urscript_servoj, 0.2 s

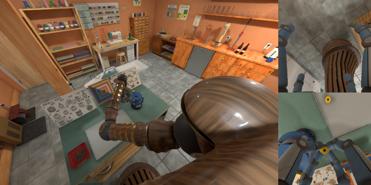R joints -42 52 79 95 -52 -102 -68, 687 -301 1029, 0 0 -100, 92 38 0, 20, tips 0 -20 179, 20 0 178, 0 20 178, -20 0 178. L joints 2 -48 51 122 35 -87 150, 49 564 866, 0 0 -100, 97 23 0, 195, tips 0 110 179, 110 0 179, 0 -110 179, -110 0 179. Torso joints 546. Base. Head -36 46. Camera 98 -45 1792, 56 -41 -72, -59 -81 0
servoj([-0.7269, 0.9037, 1.3774, 1.6567, -0.9023, -1.7727, -1.1814]) # right
rq_move(228) # right
set_thumb([0.000, -0.020, 0.179]) # right
set_index([0.020, 0.000, 0.178]) # right
set_middle([0.000, 0.020, 0.178]) # right
set_ring([-0.020, 0.000, 0.178]) # right
servoj([0.0289, -0.8418, 0.8855, 2.1206, 0.6173, -1.5107, 2.6182]) # left
rq_move(0) # left
set_thumb([0.000, 0.110, 0.179]) # left
set_index([0.110, 0.000, 0.179]) # left
set_middle([0.000, -0.110, 0.179]) # left
set_ring([-0.110, 0.000, 0.179]) # left
set_torso([0.546])
set_base([0.000, 0.000, 0.0000])
set_head([-0.6294, 0.8002])

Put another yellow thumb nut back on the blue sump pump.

servoj([-0.6673, 0.8480, 1.3010, 1.6825, -0.8471, -1.8444, -1.5883]) # right
rq_move(247) # right
set_thumb([0.000, -0.010, 0.173]) # right
set_index([0.005, -0.001, 0.170]) # right
set_middle([0.001, 0.007, 0.171]) # right
set_ring([-0.007, 0.000, 0.171]) # right
set_base([0.000, 0.000, 0.0001])
